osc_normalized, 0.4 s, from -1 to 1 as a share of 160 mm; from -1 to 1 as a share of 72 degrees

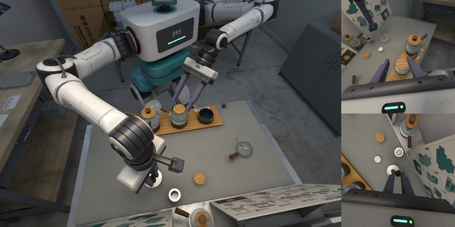R 535 -412 144, 0 0 -100, 40 -92 1, 20. L 373 -158 170, 7 -65 -75, -99 -11 0, 63. Base. Camera 692 -431 648, -51 34 -79, 61 79 -4

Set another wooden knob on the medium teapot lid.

[-0.264, 0.356, 0.193, -0.001, 0.002, 0.208, 0.78, 0.074, 0.060, 0.019, -0.148, 0.005, -0.182, 0.01, 0.000, 0.000, 0.000]
